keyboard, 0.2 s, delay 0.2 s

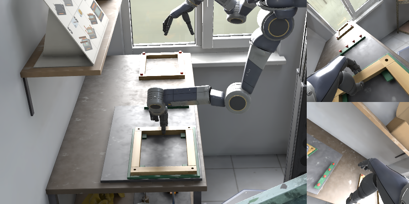R 80 711 1860, 0 100 0, -99 0 12, 96, tips 15 -12 123, 21 106 124, 4 106 125, -13 107 122, -28 104 102. L -4 1012 1553, 4 100 0, -1 0 -100, 26, tips 14 -25 124, 24 -65 126, 6 -66 125, -10 -43 56, -22 -41 51. Base. Camera 1049, -2 50 87, 100 5 0

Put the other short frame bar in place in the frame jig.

L> r3 w1 z12 thumb 0 5 0 index 1 -6 0 middle 0 -5 0 ring 0 1 2 little -1 0 1
